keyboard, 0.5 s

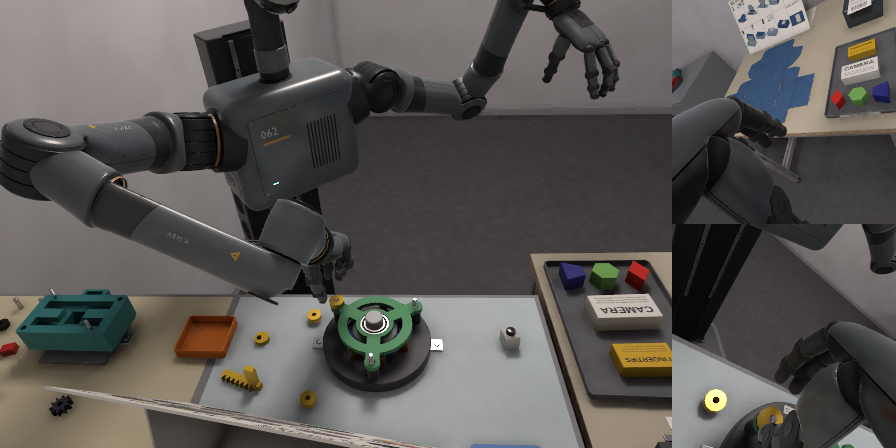R -81 554 593, 1 100 -2, 32 1 95, 40, tips 17 19 123, 26 75 125, 6 75 124, -13 40 67. L 437 382 934, 0 100 0, -52 0 85, 96, tips 17 13 122, 29 -106 123, 6 -107 125, -18 -107 121. Base. Camera 663, -7 58 81, 99 12 0

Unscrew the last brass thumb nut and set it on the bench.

R> d10 f8 s5 i1 e53 l1
